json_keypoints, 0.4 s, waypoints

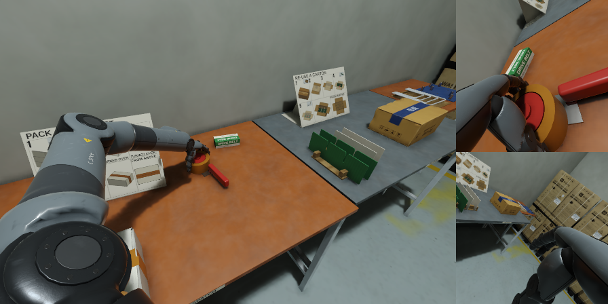R 518 -438 1144, 33 -2 -94, 94 -1 33, 96, tips 21 -14 122, 28 99 125, 6 103 125, -18 103 121. L 612 589 857, 5 1 -100, -100 -8 -5, 96, tips 17 9 122, 30 -112 119, 6 -110 124, -18 -108 120. Base. Head 37 37. Camera 118 50 1456, 64 48 -60, 60 -80 0
{"right": {"points": [478.6, -436.2, 1257.5, 463.4, -437.6, 1125.1, 572.9, -438.9, 1163.4], "thumb": [20.7, -13.5, 121.9], "index": [28.3, 98.9, 125.1], "middle": [5.6, 102.9, 124.8], "ring": [-17.6, 102.7, 121.0]}, "left": {"points": [606.1, 587.5, 977.0, 554.3, 584.4, 854.2, 669.7, 593.8, 860.1], "thumb": [16.7, 9.1, 122.3], "index": [29.8, -111.9, 118.6], "middle": [5.6, -109.9, 124.0], "ring": [-18.1, -107.7, 120.0]}, "base": [0.0, 0.0, 0.000], "head": [0.639, 0.651]}

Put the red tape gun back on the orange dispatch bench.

{"right": {"points": [481.0, -434.8, 1258.1, 465.0, -436.0, 1125.8, 574.7, -437.5, 1163.4], "thumb": [20.3, -13.0, 122.1], "index": [28.3, 98.7, 125.6], "middle": [5.6, 102.5, 124.4], "ring": [-17.1, 103.0, 121.0]}, "left": {"points": [605.4, 587.9, 970.1, 552.9, 584.4, 847.6, 668.4, 593.7, 852.8], "thumb": [16.4, 12.3, 122.6], "index": [30.0, -114.8, 116.8], "middle": [5.6, -113.4, 122.1], "ring": [-18.1, -111.3, 119.0]}}
